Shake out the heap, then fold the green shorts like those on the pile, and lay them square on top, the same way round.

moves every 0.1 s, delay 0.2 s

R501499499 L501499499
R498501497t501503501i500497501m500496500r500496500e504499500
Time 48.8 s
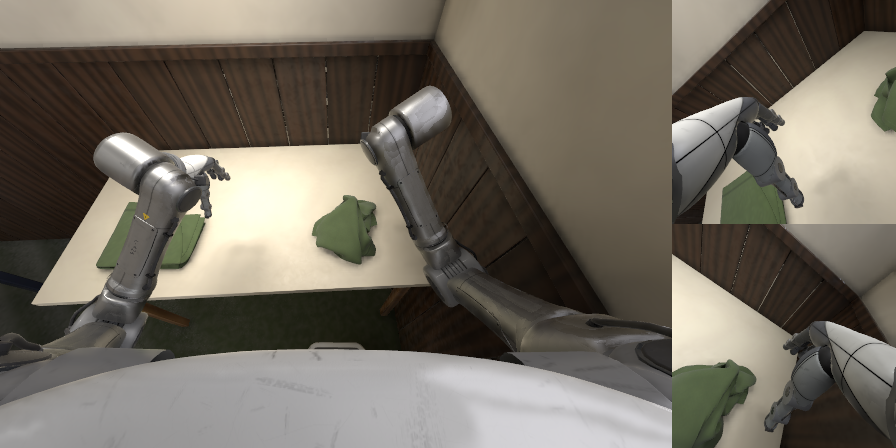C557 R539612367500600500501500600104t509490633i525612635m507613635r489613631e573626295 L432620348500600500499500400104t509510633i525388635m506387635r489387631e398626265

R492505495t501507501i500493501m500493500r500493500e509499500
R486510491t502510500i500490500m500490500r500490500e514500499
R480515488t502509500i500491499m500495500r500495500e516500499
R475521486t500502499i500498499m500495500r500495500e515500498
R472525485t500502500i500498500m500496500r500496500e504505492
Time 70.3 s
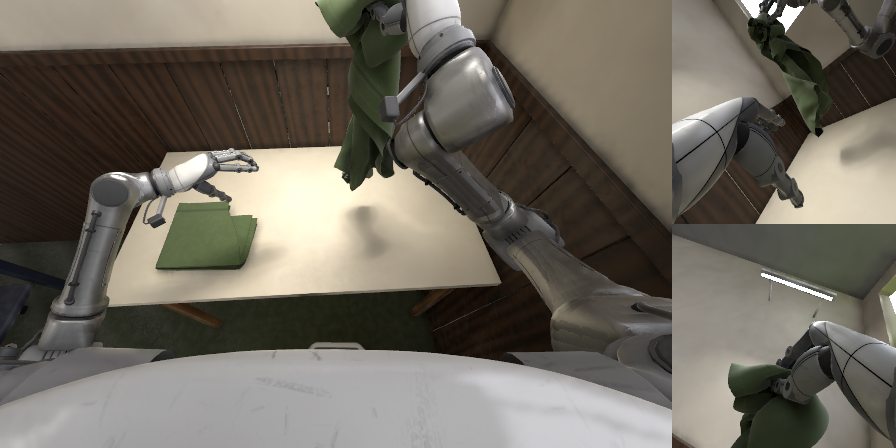C557 R521521365458520589491402518006t515531635i526553635m507555637r488551631e601606307 L445618355555577534435564459104t509510633i525388635m506387635r489387631e387623249

R503592497t506543481e496583425
R502589498t506543481e494573423
R500548498t506543481
R500476500t506543481
R500411501500500500500t506543481e508428577
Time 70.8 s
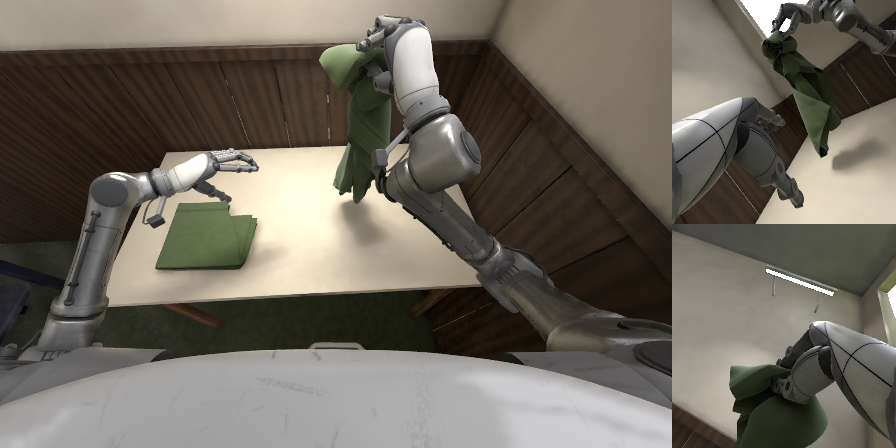C557 R521545364459520589492402519006t515531635i526553635m507555637r488551631e600622291 L445618355555577534435564459104t509510633i525388635m506387635r489387631e387623249

R500414498t506543481e506426571
R500460495t506543481
R502490495t506543481
Rt506543481
R502498498t506543481
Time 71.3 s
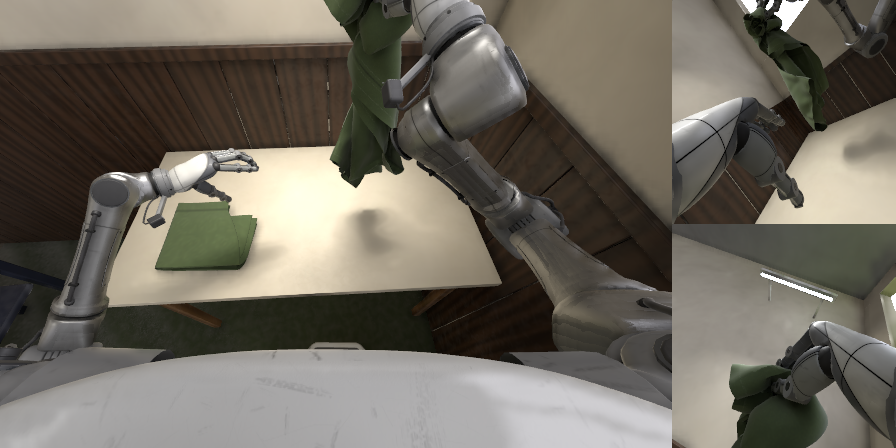C557 R521521364459521589491402519006t515531635i526553635m507555637r488551631e602601311 L445618355555577533435564459104t509510633i525388635m506387635r489387631e388623248

Rt506543481
Rt506543481
Rt506543481
Rt506543481
Rt506543481
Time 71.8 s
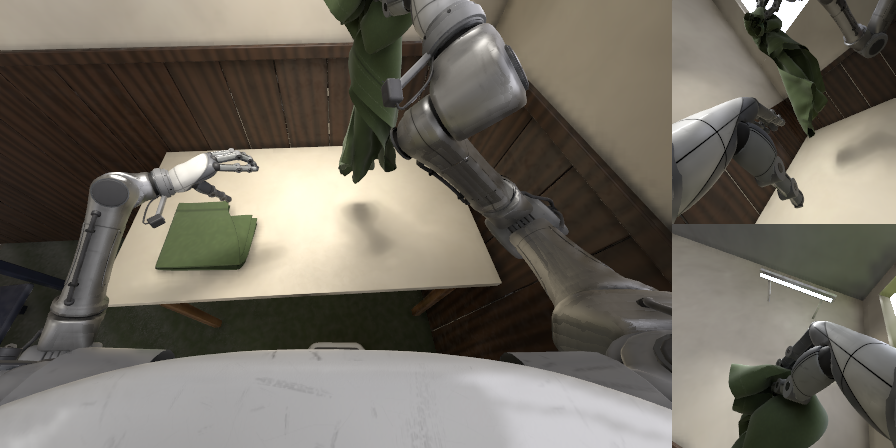C557 R521521364459521589491402519006t515531635i526553635m507555637r488551631e601601311 L445618355555577534435564459104t509510633i525388635m506387635r489387631e387623248

Rt506543481
Rt506543481
Rt506543481
Rt506543481
Rt506543481
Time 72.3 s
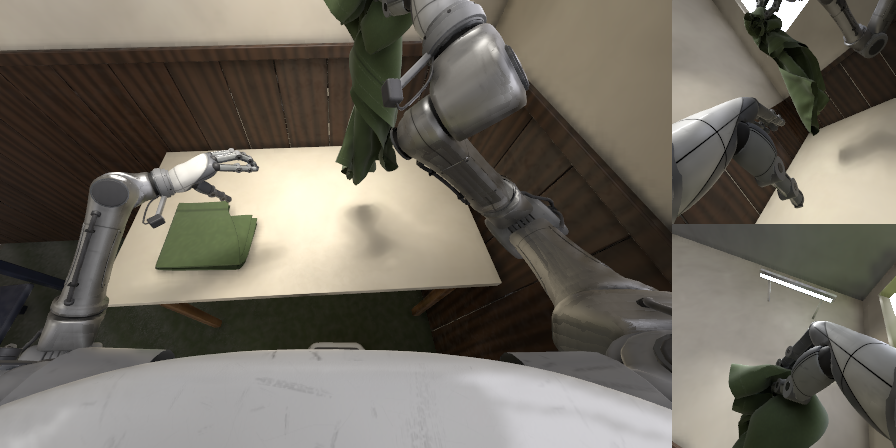C557 R521521364459521589492402519006t515531635i526553635m507555637r488551631e601601311 L445618355555577534435564459104t509510633i525388635m506387635r489387631e387623249

Rt506543481
Rt506543481
Rt506543481
Rt506543481
Rt506543481
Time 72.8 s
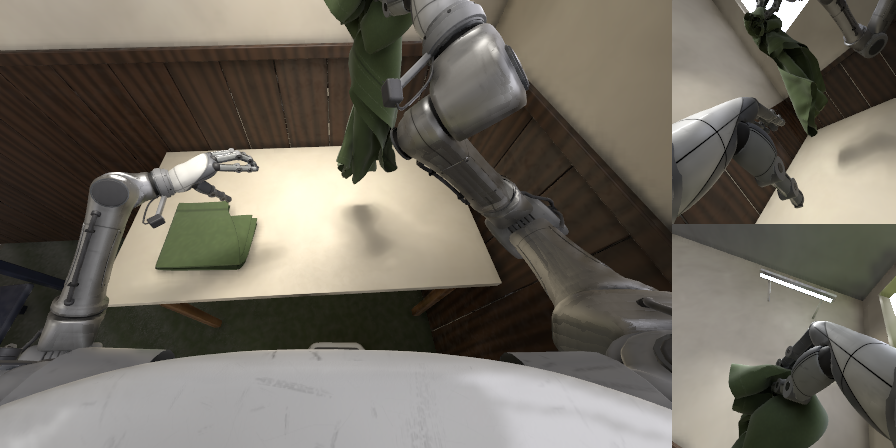C557 R521521364459521589492402519006t515531635i526553635m507555637r488551631e601601311 L445618355555577534435564459104t509510633i525388635m506387635r489387631e387623249

Rt506543481
Rt506543481
Rt506543481
Rt506543481
Rt506543481
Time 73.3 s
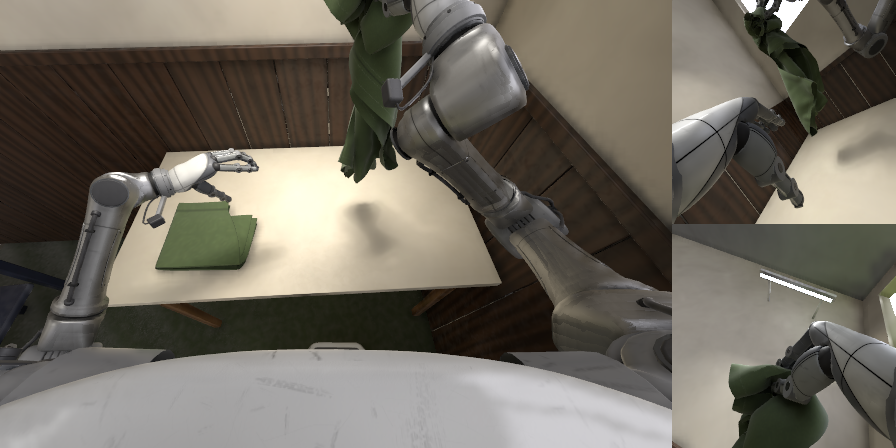C557 R521521364459521589492402519006t515531635i526553635m507555637r488551631e601601311 L445618355555577534435564459104t509510633i525388635m506387635r489387631e387623249

Rt506543481
Rt506543481
Rt506543481
Rt506543481
Rt506543481
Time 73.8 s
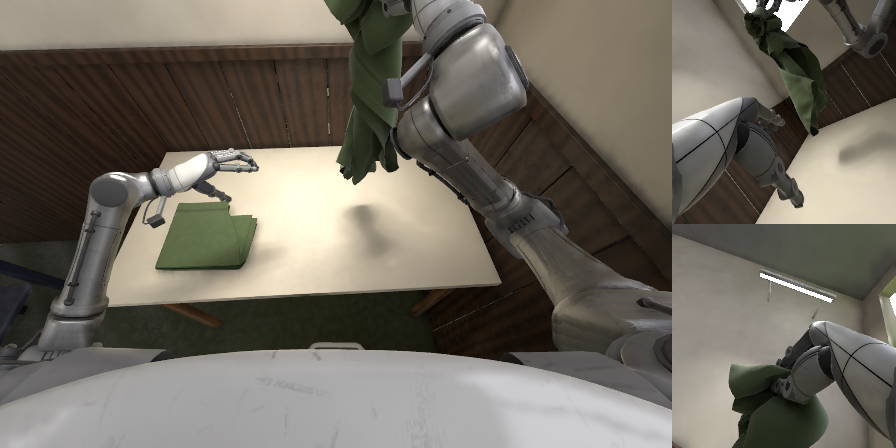C557 R521521364459521589491402519006t515531635i526553635m507555637r488551631e601601311 L445618355555577534435564459104t509510633i525388635m506387635r489387631e387623249

Rt506543481
Rt506543481
Rt506543481
Rt506543481
Rt506543481
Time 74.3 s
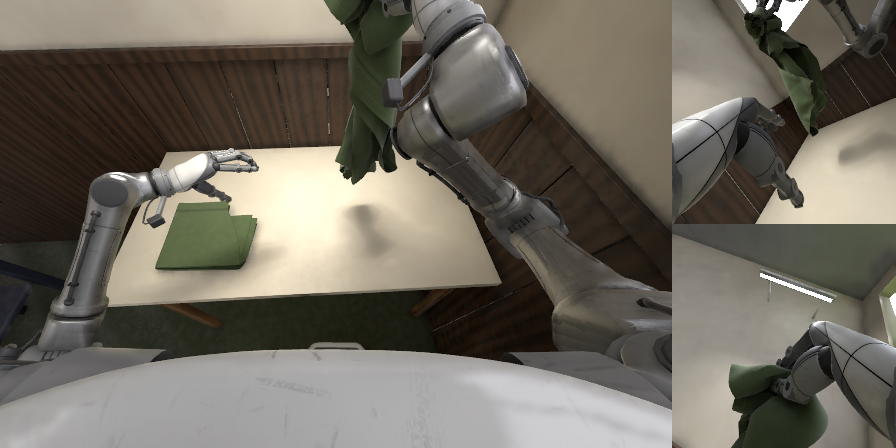C557 R521521364459521589492402519006t515531635i526553635m507555637r488551631e601601311 L445618355555577534435564459104t509510633i525388635m506387635r489387631e387623249

Rt506543481
Rt506543481
Rt506543481
Rt506543481
Rt506543481
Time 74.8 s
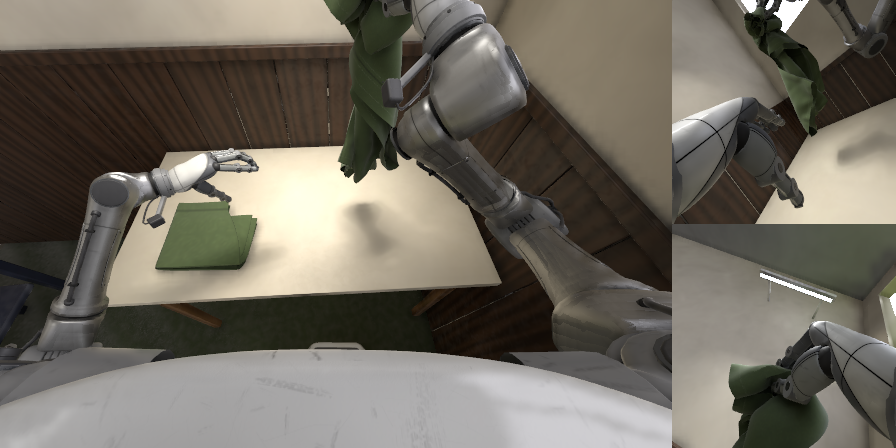C557 R521521364459521589492402519006t515531635i526553635m507555637r488551631e601601311 L445618355555577534435564459104t509510633i525388635m506387635r489387631e387623249

Rt506543481
Rt506543481
Rt506543481
Rt506543481
Rt506543481
Rt506543481
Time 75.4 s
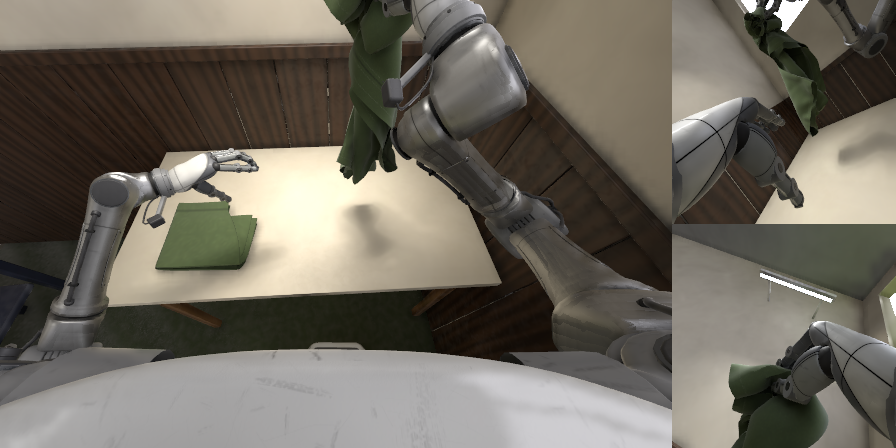C557 R521521364459521589492402519006t515531635i526553635m507555637r488551631e601601311 L445618355555577534435564459104t509510633i525388635m506387635r489387631e387623249

Rt506543481
Rt506543481
Rt506543481
Rt506543481 Le492492501
Rt506543481 Le476478500
Rt506543481 Le466467500
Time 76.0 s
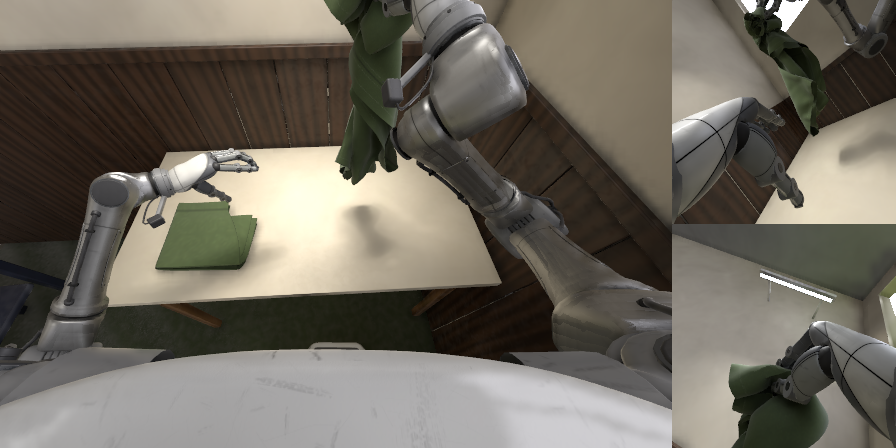C557 R521521364459521589492402519006t515531635i526553635m507555637r488551631e601601311 L445618355555577534435564459104t509510633i525388635m506387635r489387631e387623249

Rt506543481 L501499498e465462502
Rt506543481 Le469460504
Rt506543481 Le472459507
Rt506543481 Le476460509
Rt506543481 Le480462510
